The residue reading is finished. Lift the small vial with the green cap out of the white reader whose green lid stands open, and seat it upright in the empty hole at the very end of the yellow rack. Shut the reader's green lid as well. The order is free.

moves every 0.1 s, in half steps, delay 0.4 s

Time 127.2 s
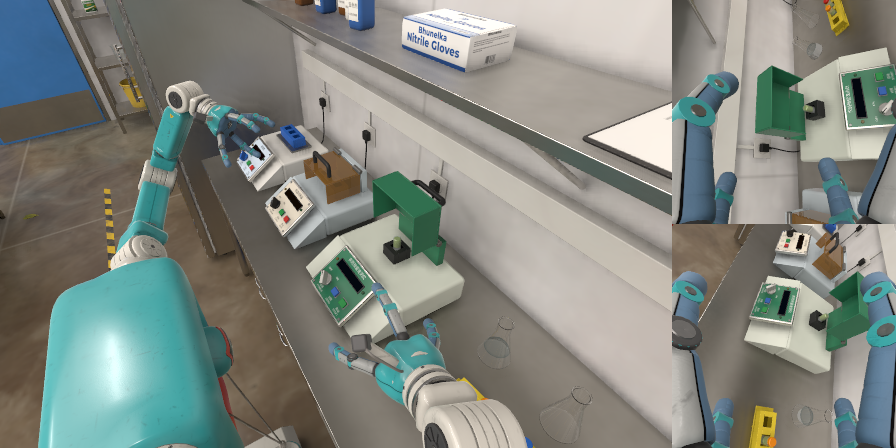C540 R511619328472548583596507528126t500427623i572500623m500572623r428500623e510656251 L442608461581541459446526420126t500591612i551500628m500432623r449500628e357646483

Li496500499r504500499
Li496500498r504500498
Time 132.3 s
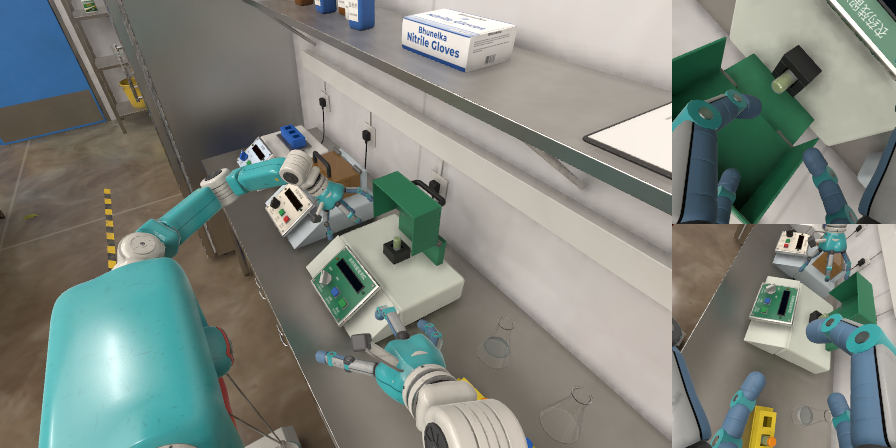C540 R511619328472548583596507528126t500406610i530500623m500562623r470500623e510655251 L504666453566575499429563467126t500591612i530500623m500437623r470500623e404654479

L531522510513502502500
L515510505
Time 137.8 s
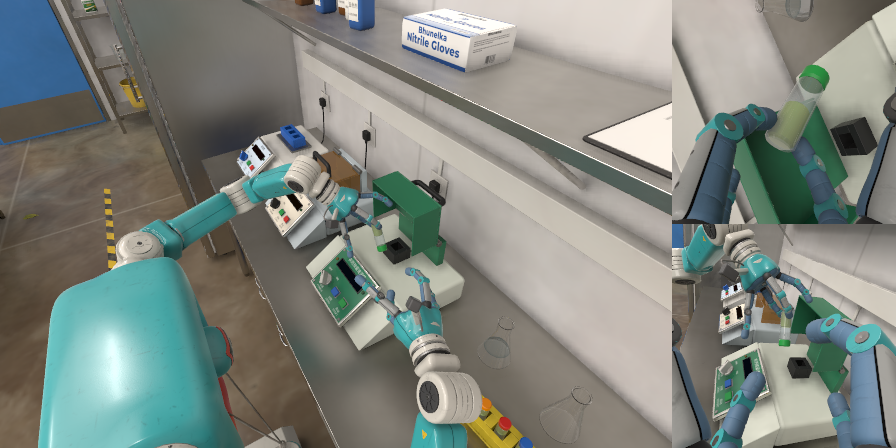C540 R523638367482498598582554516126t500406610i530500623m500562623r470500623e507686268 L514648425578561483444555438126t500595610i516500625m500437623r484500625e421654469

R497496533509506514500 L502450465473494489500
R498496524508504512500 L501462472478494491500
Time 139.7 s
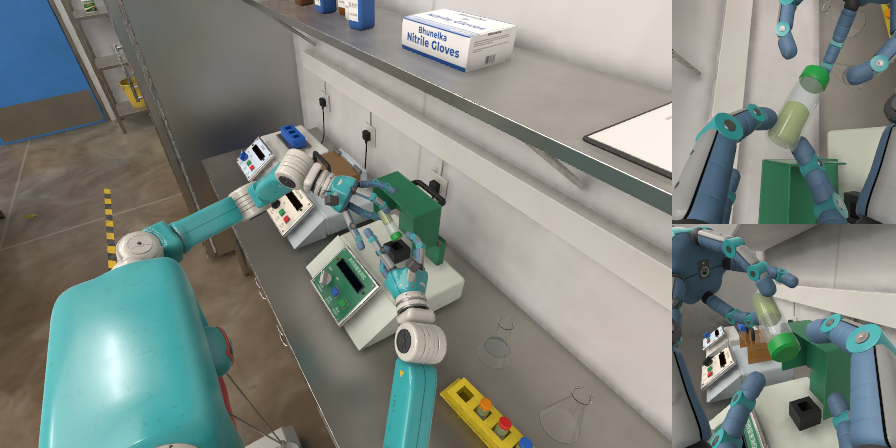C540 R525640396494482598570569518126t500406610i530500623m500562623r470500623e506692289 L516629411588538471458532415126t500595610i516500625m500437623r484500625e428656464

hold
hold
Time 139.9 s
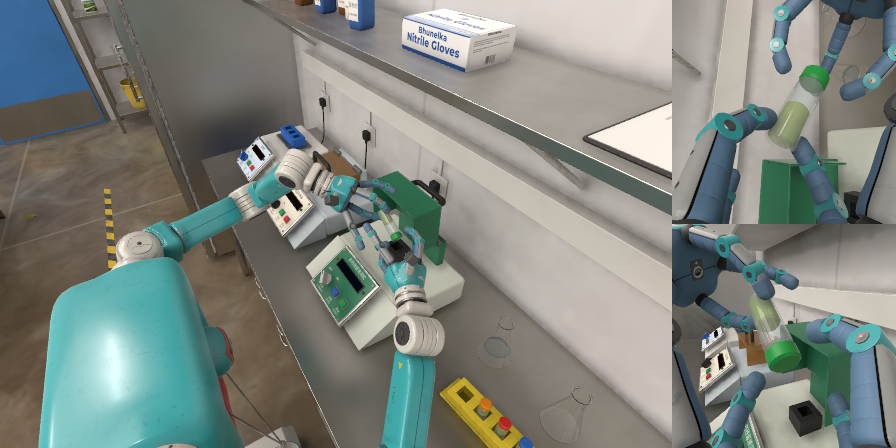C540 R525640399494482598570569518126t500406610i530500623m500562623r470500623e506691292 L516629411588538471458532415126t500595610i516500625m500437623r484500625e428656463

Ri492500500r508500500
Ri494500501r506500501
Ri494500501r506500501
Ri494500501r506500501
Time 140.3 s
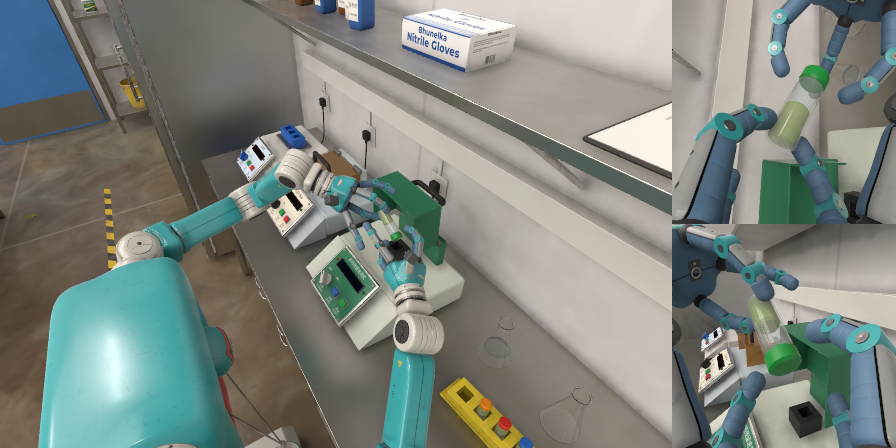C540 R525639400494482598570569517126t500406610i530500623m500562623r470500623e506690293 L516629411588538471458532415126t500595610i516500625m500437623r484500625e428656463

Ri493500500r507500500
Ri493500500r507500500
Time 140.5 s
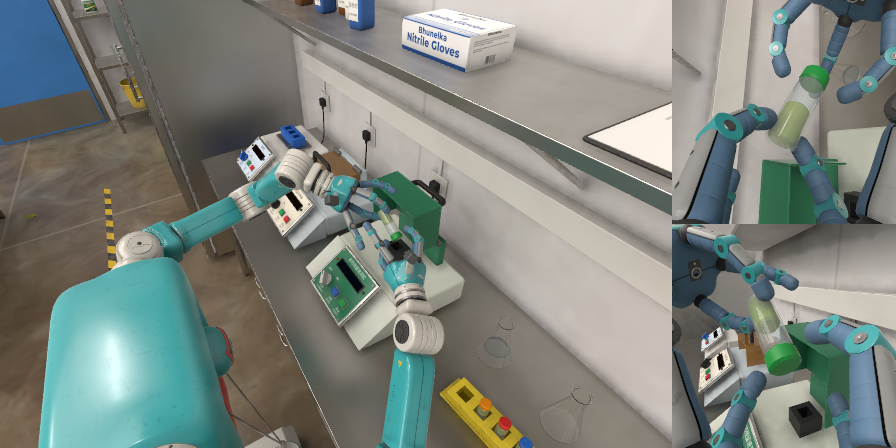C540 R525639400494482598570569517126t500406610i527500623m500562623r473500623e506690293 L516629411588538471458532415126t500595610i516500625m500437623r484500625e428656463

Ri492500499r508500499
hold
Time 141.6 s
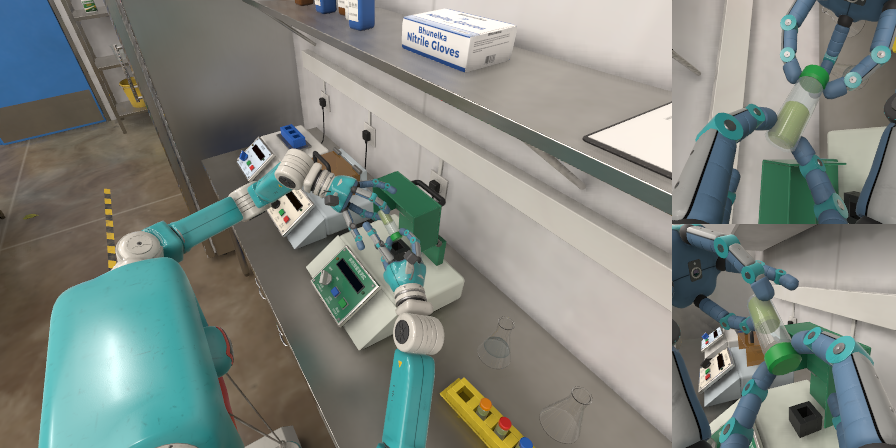C540 R525639400494482598570569517126t500405609i517500625m500562623r484500624e506690293 L516629411588538471458532415126t500595610i516500625m500437623r484500625e428656463

Li507500500m500494498r493500500
Li506500500m500495499r494500500
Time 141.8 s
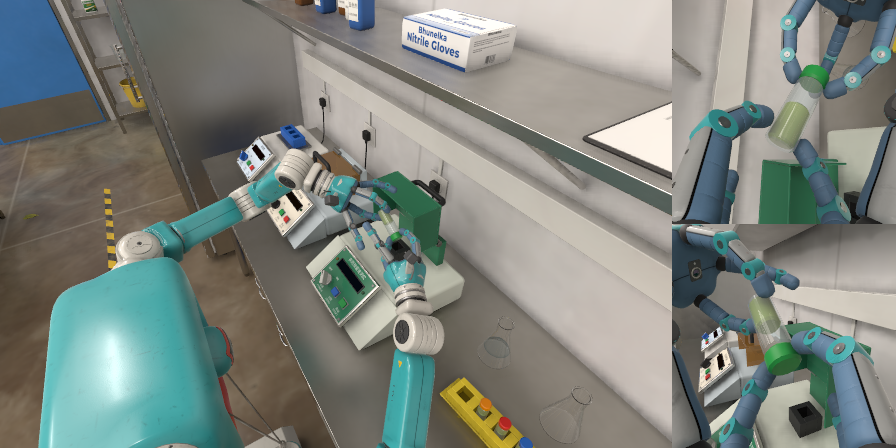C540 R525639400494482598570569517126t500405609i517500624m500562623r484500624e506690293 L516629411588538471458532415126t500595610i520500624m500433623r480500624e428656463

hold
Lm500496499
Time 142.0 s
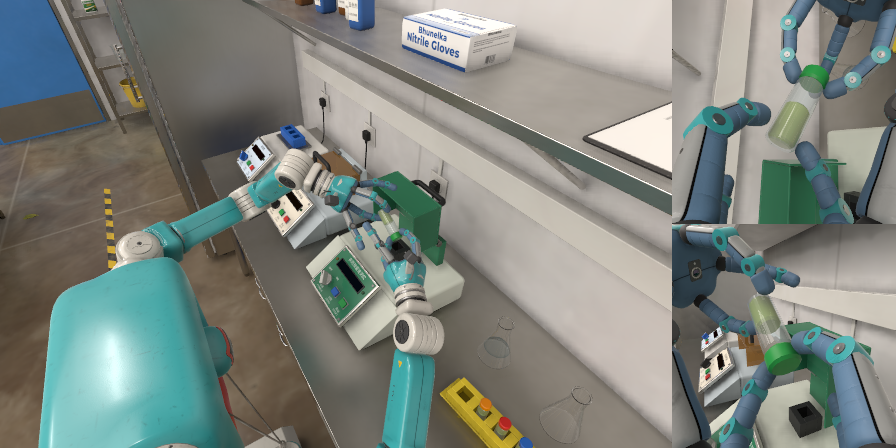C540 R525639400494482598570569517126t500405609i517500624m500562623r484500624e506690293 L516629411588538471458532415126t500595610i522500624m500429622r478500624e428656463

Lm500495498
hold
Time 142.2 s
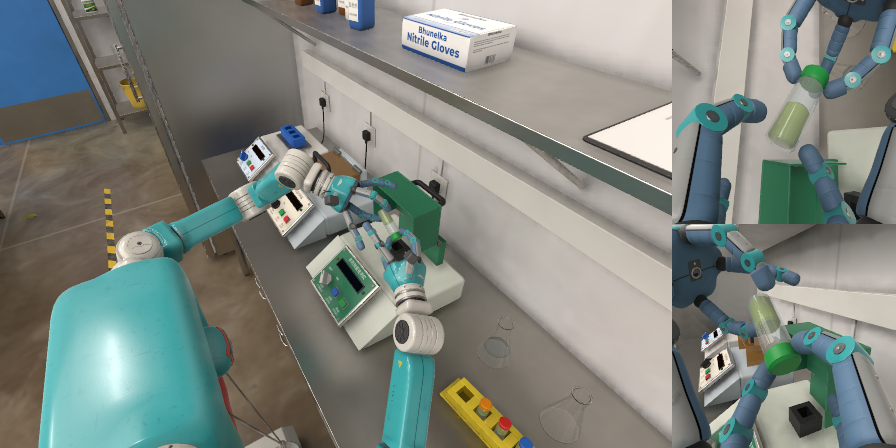C540 R525639400494482598570569517126t500405609i517500624m500562623r484500624e506690293 L516629411588538471458532415126t500595610i526500623m500425620r475500623e428656463

Lt500499501
hold
R499498498 L496496499
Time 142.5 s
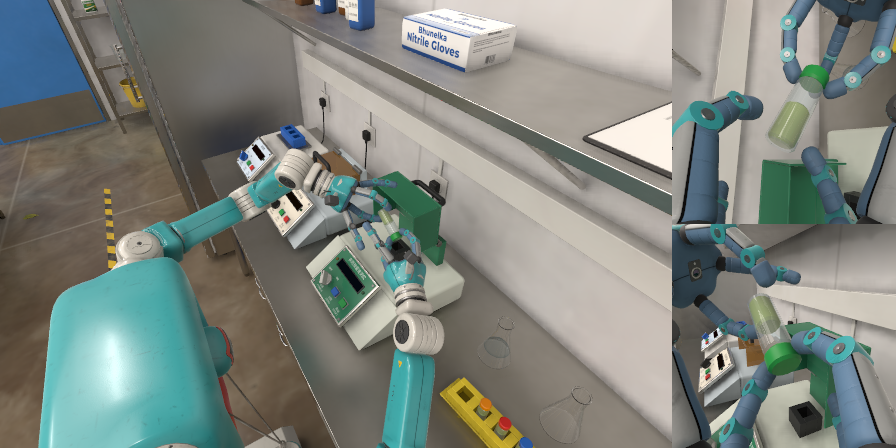C540 R525639400494482598570569517126t500405609i517500624m500562623r484500624e506690293 L516629411588538471458532415126t500595610i530500624m500420619r471500623e428656463

R503502490 L488494502
R508510480497500499500 L477488506
R512520468489500493500 L459478515502500499500
R516528462481498488500 L449470524506500500500
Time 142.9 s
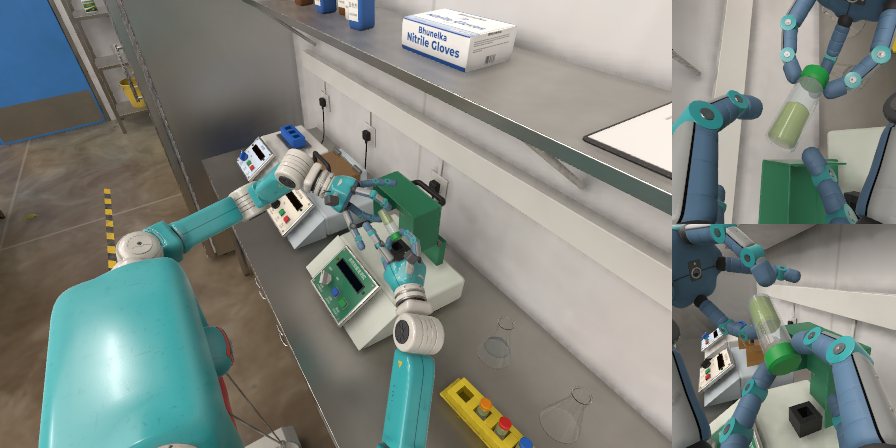C540 R525639400494482598570569517126t500405609i517500624m500562623r484500624e506690293 L516629411588538471458532415126t500594611i530500624m500417618r471500623e428656463

R516528467474498482500 L479474537518498502500
R513528472472498480500 L519484542529498503500
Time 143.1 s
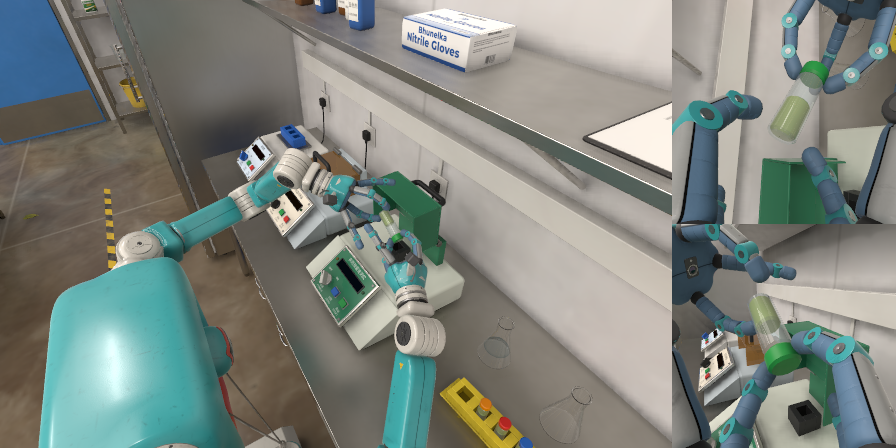C540 R525640399494482598570569517126t500405609i517500624m500562623r484500624e506691292 L516629411588538471458532415126t500594611i530500624m500417618r471500623e428656464

R514526474469498479500 L545492543535498502500
R513526476467498480500 L553494543537498502500
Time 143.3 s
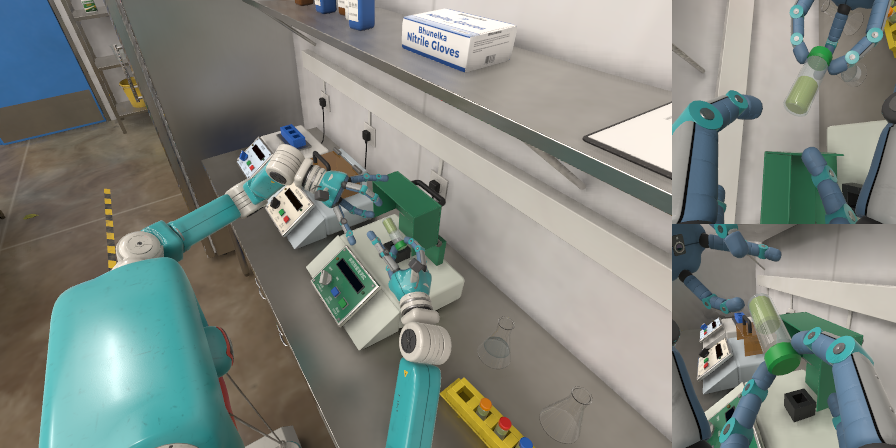C540 R527642396493485599572568515126t500405609i517500624m500562623r484500624e506691289 L512627413588538471458533416126t500594611i530500624m500417618r471500623e425655466

R511524477469498479500 L555494540536498500500
R509526478469498479500 L554496538534498501500
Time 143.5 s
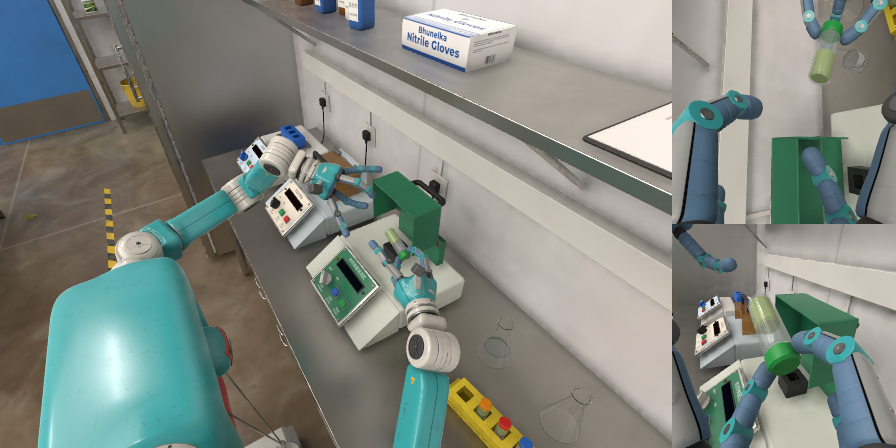C540 R529647391492498600577563508126t500405609i517500624m500562623r484500624e508689285 L509624418588541475458540418126t500594611i530500624m500417618r471500623e423652468

R511526477470498481500 L557496539534496501500e525474474
R511524477470498481500 L555496540536496500500e526480472
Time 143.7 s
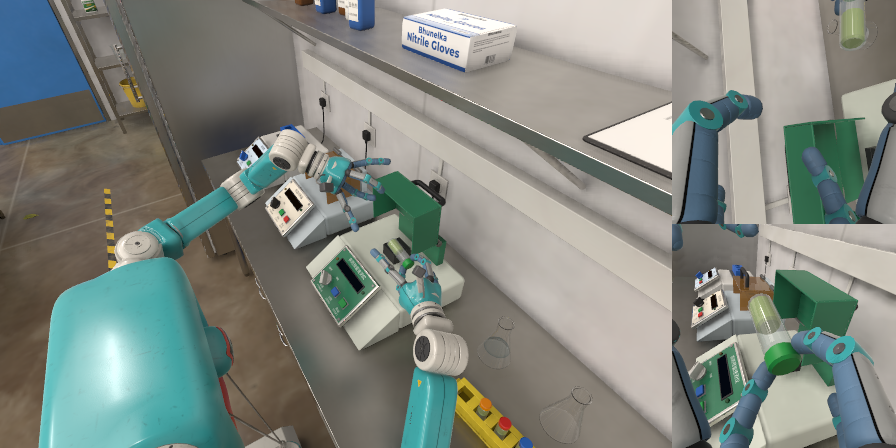C540 R531650389491510599582558501126t500405609i517500624m500562623r484500624e510685281 L515624423587545482458550424126t500594611i530500624m500417618r471500623e424648467

R511524477469498479500 L549496542537498502500
R511526477467498480500 L544496546535498502500
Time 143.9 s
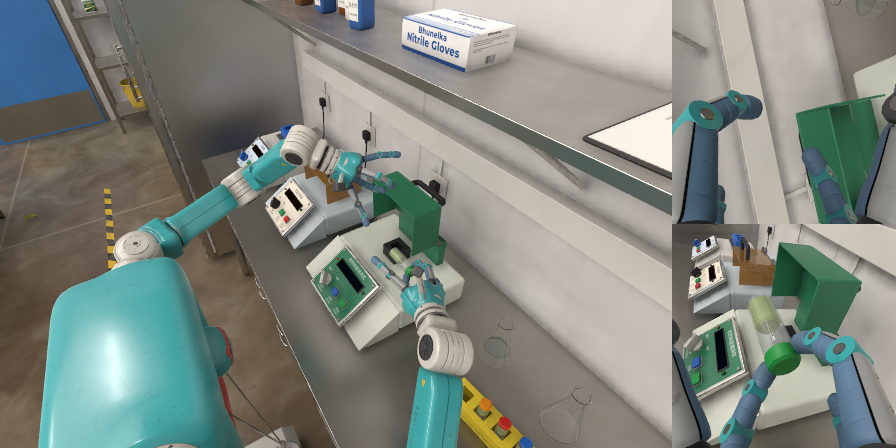C540 R532654386491522597586551496126t500405609i517500624m500562623r484500624e512681279 L521623428587547489459560431126t500594611i530500624m500417618r471500623e426644466

R511524477467496480500 L537496550534496501500
R511526477469496479500 L531500552534496501500
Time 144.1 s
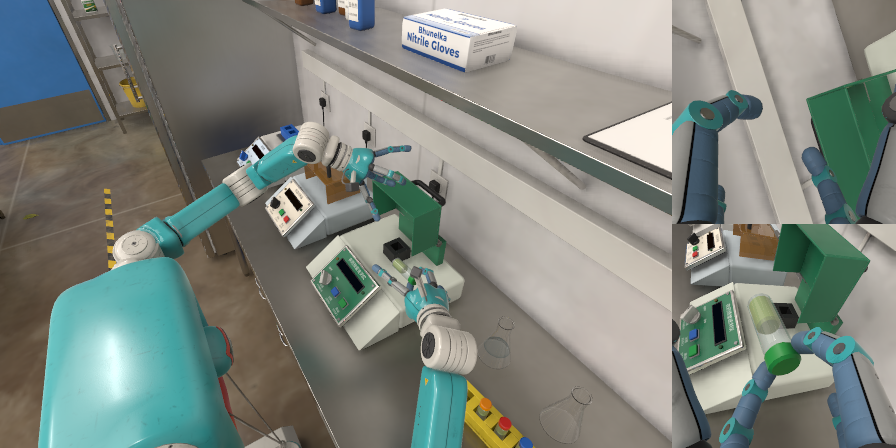C540 R534657383493534594589544491126t500405609i517500624m500562623r484500624e513677277 L528623433587549496459568439126t500594611i530500624m500417618r471500623e428641463

R511526477469498479500 L527500556536498500500
R509526478470498481500 L521500558536498500500
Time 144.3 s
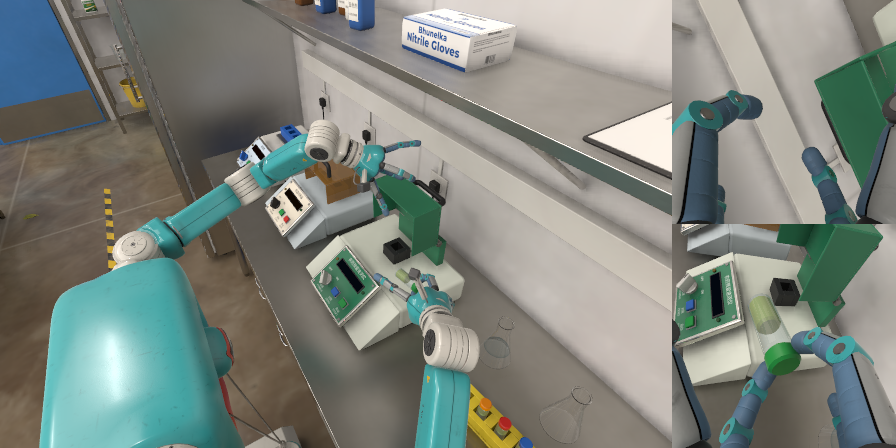C540 R535661381495545589593535487126t500405609i517500624m500562623r484500624e514673276 L533623438587550503459575449126t500594611i530500624m500417618r471500623e431638460

R510526480470498481500 L512500557532498501500
R512526479469498479500 L506500551526498501500
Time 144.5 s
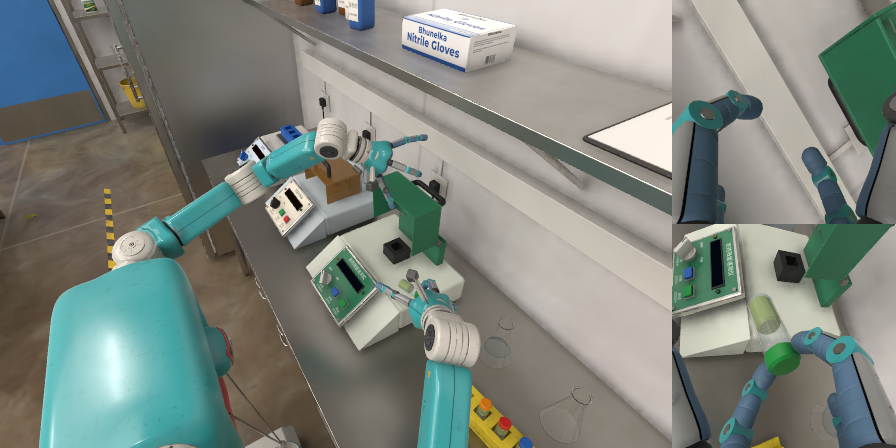C540 R537664378497556583595526485126t500405609i517500624m500562623r484500624e515669275 L537623444586549511459581459126t500594611i530500624m500417618r471500623e432636458

R509524478469498479500 L502500535519498500500
R509526478469498479500 L501498521511498500500
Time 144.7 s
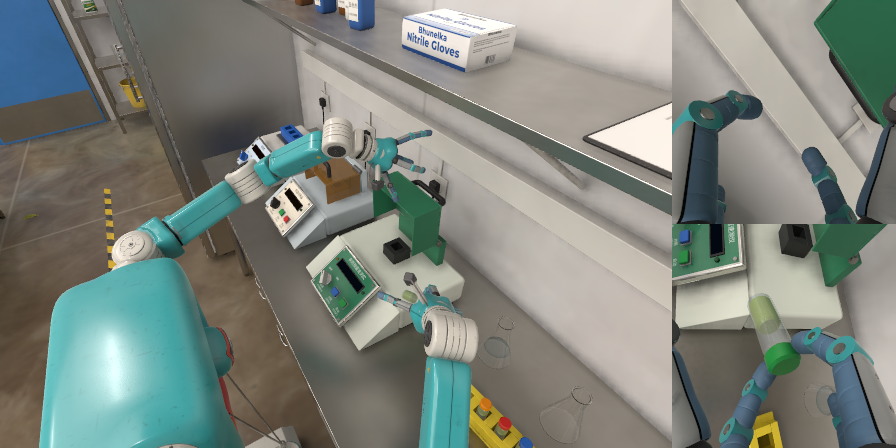C540 R538668375502565576597517483126t500405609i517500624m500562623r484500624e516666275 L540624450586547518459586470126t500594611i530500624m500417618r471500623e433634456

R511526477469498479500 L499498509504498501500
R512526479469498479500 L498496501502500499500
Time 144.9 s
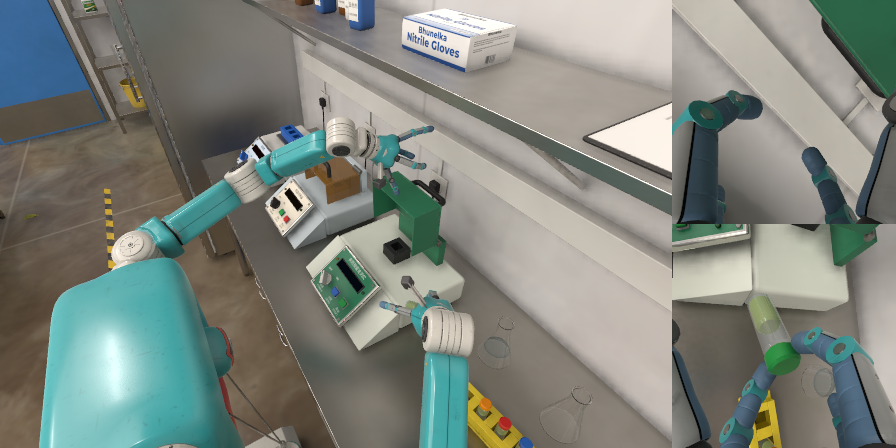C540 R540671373506573568598508483126t500405609i517500624m500562623r484500624e516663275 L542624457586546524458589480126t500594611i530500624m500417618r471500623e433634456

R510526480470498481500
R508526480470498481500
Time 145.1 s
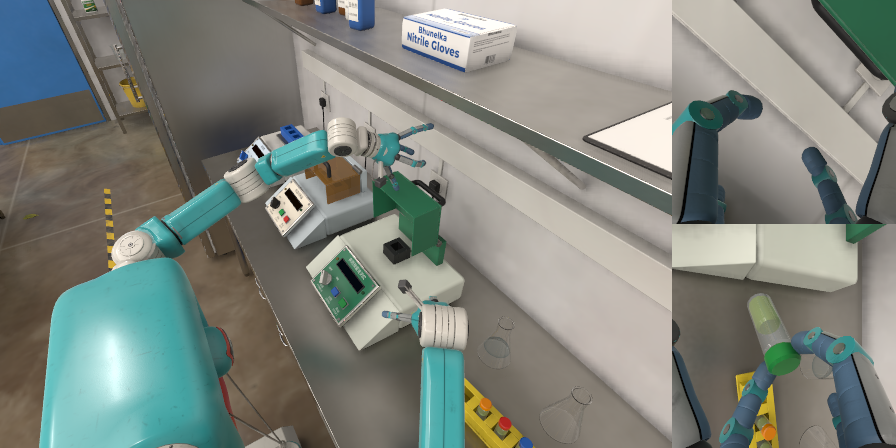C540 R541674370512580559599498483126t500405609i517500624m500562623r484500624e516660275 L542624460585544527459590485126t500594611i530500624m500417618r471500623e432633457

R509528478469498479500
R511528477469498479500
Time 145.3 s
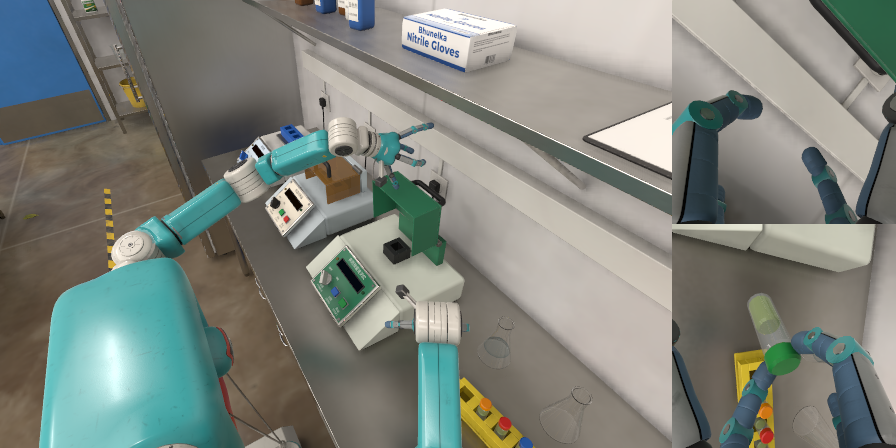C540 R543678368518585549598489485126t500405609i517500624m500562623r484500624e517658276 L542624461585544528458590486126t500594611i530500624m500417618r471500623e433633457

R511528477469498479500
R510526480469498479500
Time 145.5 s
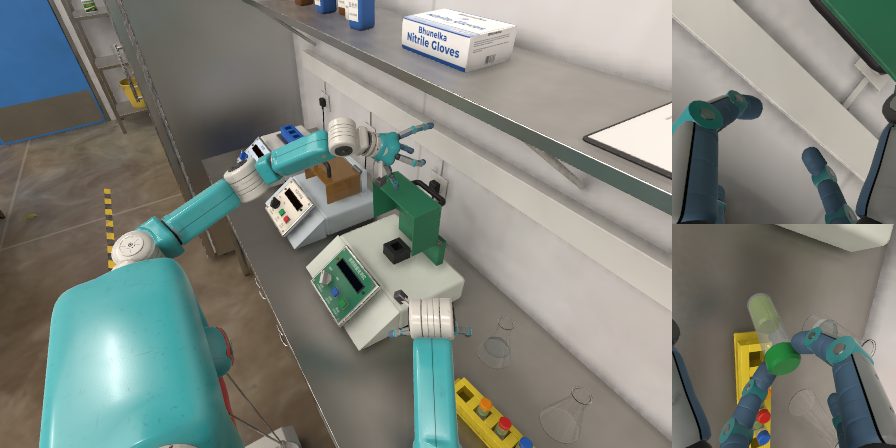C540 R544681365523589539597480488126t500405609i517500624m500562623r484500624e517656277 L542624461585544528459590486126t500594611i530500624m500417618r471500623e432633457

R508524480472498482500
R507522483476498485500e500506513
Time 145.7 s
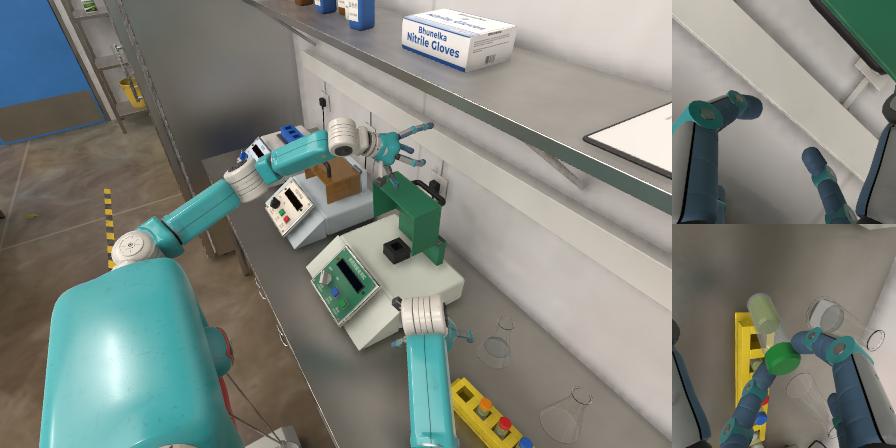C540 R546684362530591529595471491126t500405609i517500624m500562623r484500624e517654278 L542624461585544528459590486126t500594611i530500624m500417618r471500623e432633457

R504514488483500489500
R502508493489500493500
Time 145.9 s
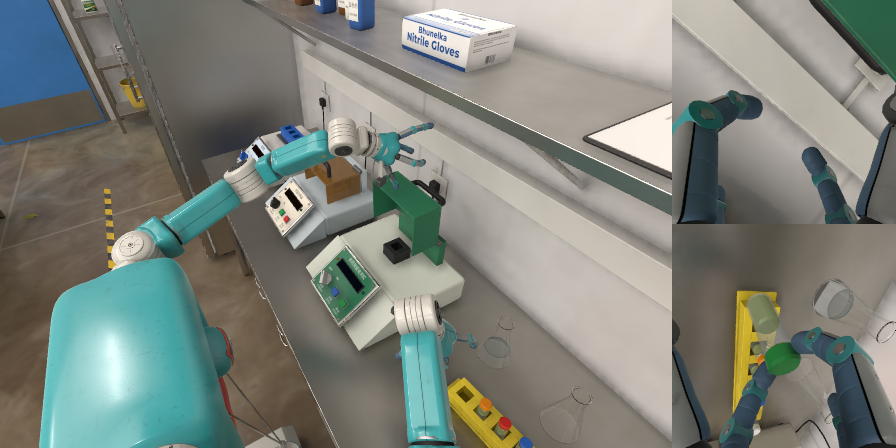C540 R547688360537591519593463496126t500405609i517500624m500562623r484500624e517653280 L542624461585544528459590486126t500594611i530500624m500417618r471500623e432633457

R499502496494500496500
hold
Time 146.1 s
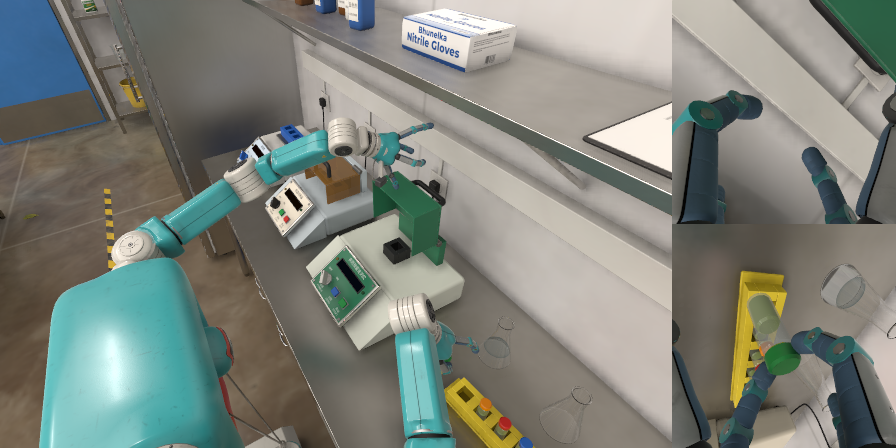C540 R549691357543590510590457501126t500405609i517500624m500562623r484500624e517653281 L542624461585544528459590486126t500594611i530500624m500417618r471500623e432633457

hold
hold
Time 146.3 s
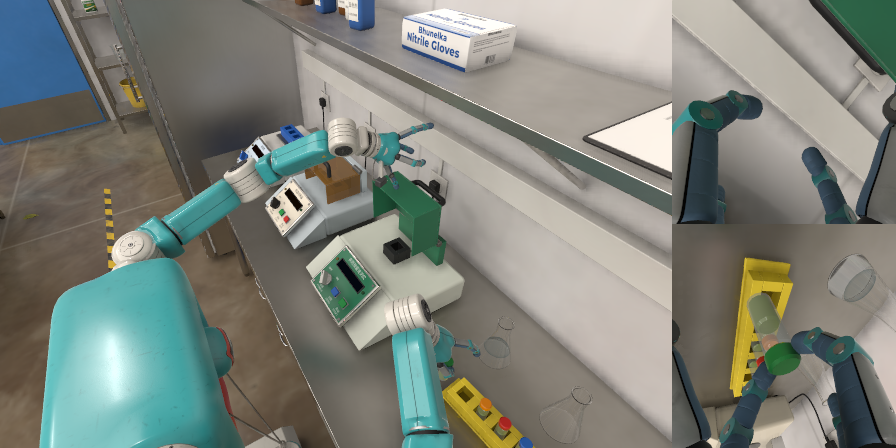C540 R549692356546589505589454504126t500405609i517500624m500562623r484500624e517654283 L542624461585544528459590486126t500594611i530500624m500417618r471500623e432633457

R508502497
R518508496
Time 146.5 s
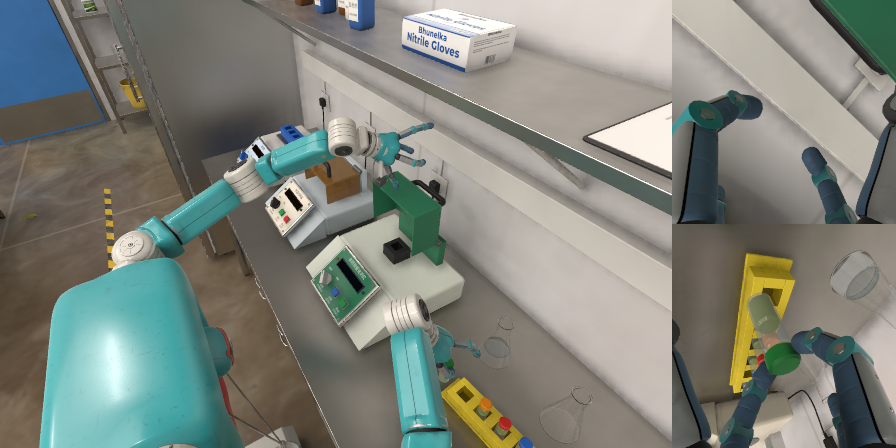C540 R549693356547588503588453505126t500405609i517500624m500562623r484500624e517654283 L542624461585544528459590486126t500594611i530500624m500417618r471500623e432633457

R530518496
R540524494
R545528495503498501500
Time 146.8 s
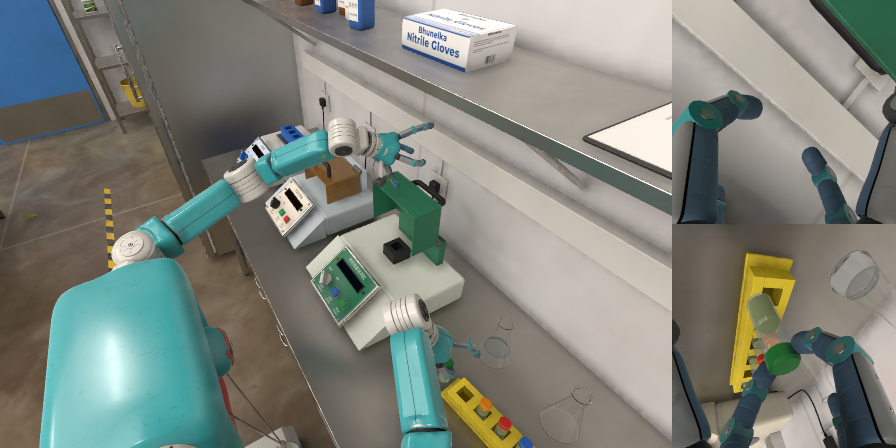C540 R549693356547588503588453505126t500405609i517500624m500562623r484500624e517654283 L542624461585544528459590486126t500594611i530500624m500417618r471500623e432633457

R544530493
R533534492
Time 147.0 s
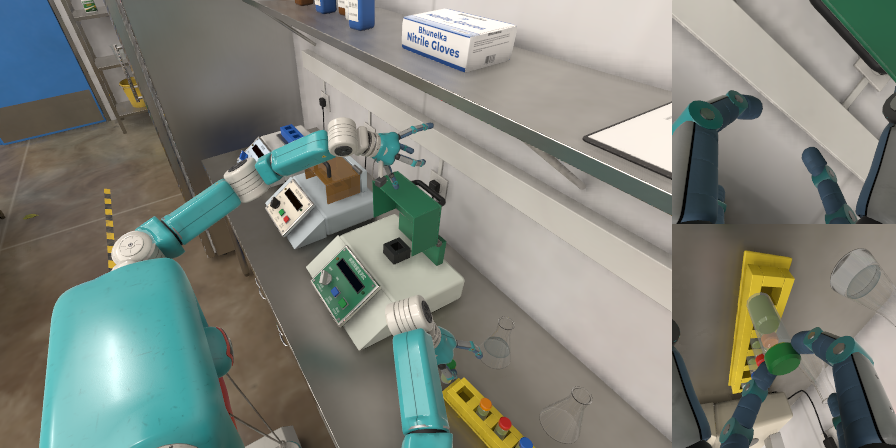C540 R551694356547588503588453505126t500405609i517500624m500562623r484500624e517654283 L542624461585544528459590486126t500594611i530500624m500417618r471500623e432633457

R522536496
R510530499
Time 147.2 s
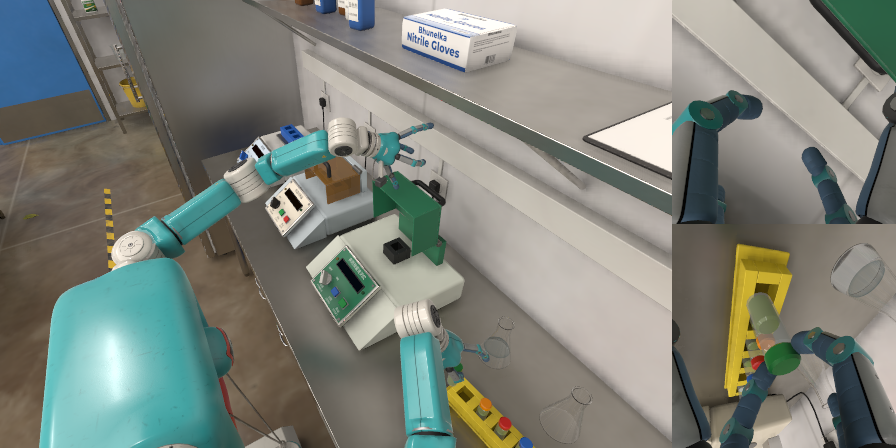C540 R556697355547588503588453504126t500405609i517500624m500562623r484500624e517655283 L542624461585544528459590486126t500594611i530500624m500417618r471500623e432633457

R502522499
R497510499
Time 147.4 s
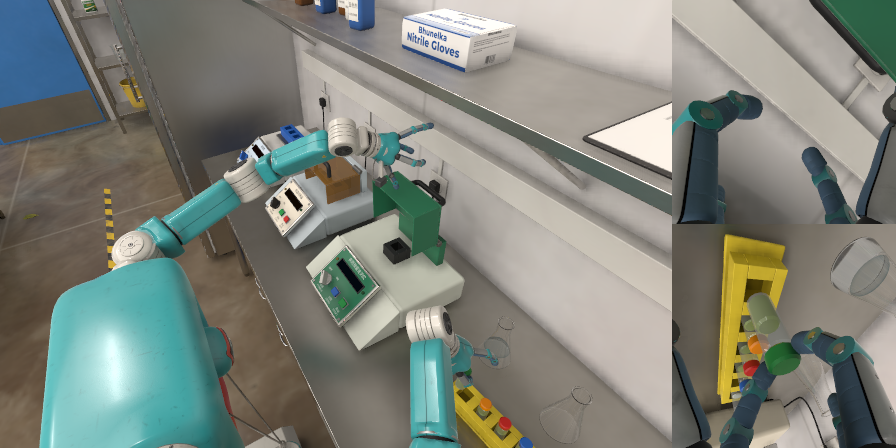C540 R561701354546589504588453505126t500405609i517500624m500562623r484500624e517657283 L542624461585544528459590486126t500594611i530500624m500417618r471500623e432633457

R497500499
hold
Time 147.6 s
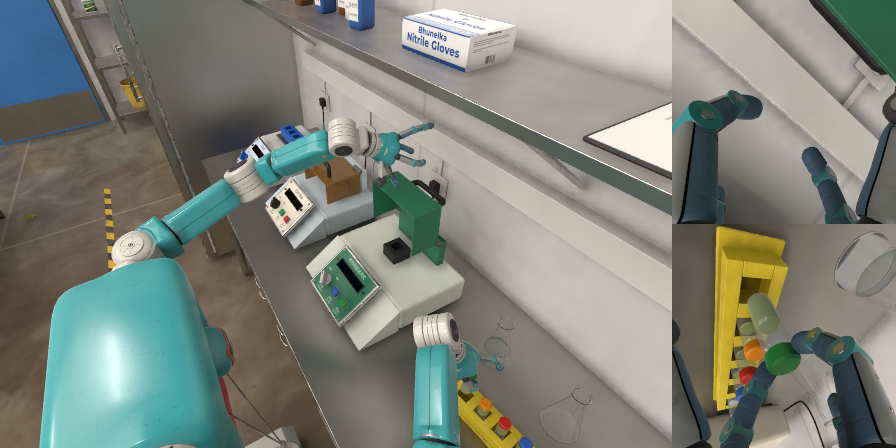C540 R564705354546588504588453505126t500405609i517500624m500562623r484500624e517659283 L542624461585544528459590486126t500594611i530500624m500417618r471500623e432633457

hold
hold
